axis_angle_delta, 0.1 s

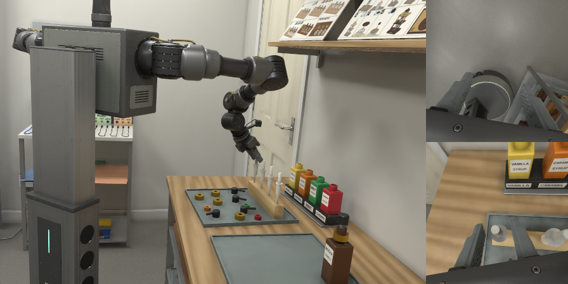R 556 -400 167, 54 -35 -77, -54 -84 1, 36. L 427 483 234, 0 0 -100, 70 -72 0, 68. Base. Camera -993 -974 598, 87 44 -22, 47 -88 7

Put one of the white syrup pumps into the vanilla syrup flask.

right position: -0.1 0.0 -0.7; rotation: 0.46 -0.76 0.46 0.2
left position: 0.0 0.0 0.0; rotation: -0.82 -0.09 0.57 0.2
base: 0.0 0.0 0.0
